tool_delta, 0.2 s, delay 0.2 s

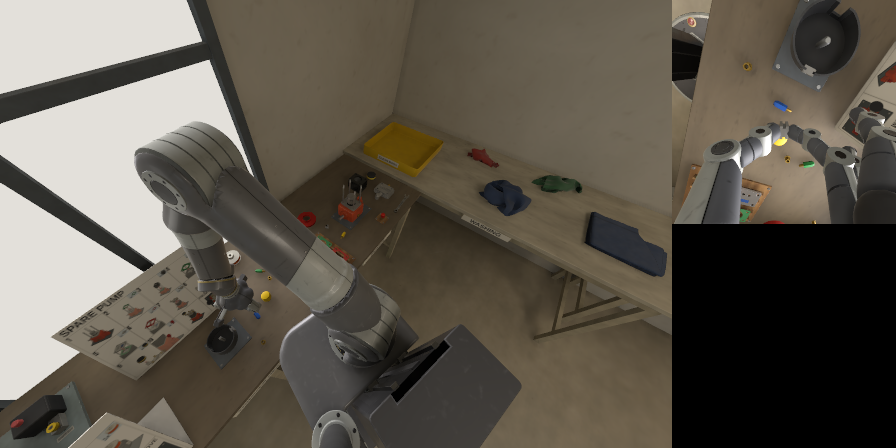R -333 849 255, -4 100 2, -95 -4 30, 6, tips 0 -16 176, 30 94 176, 0 14 178, -30 97 176. Base. Camera 1785, 0 80 60, 100 0 0

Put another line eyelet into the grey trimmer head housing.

R553525482499503446494t500510496i500500500m500483493r500500500 B500500500
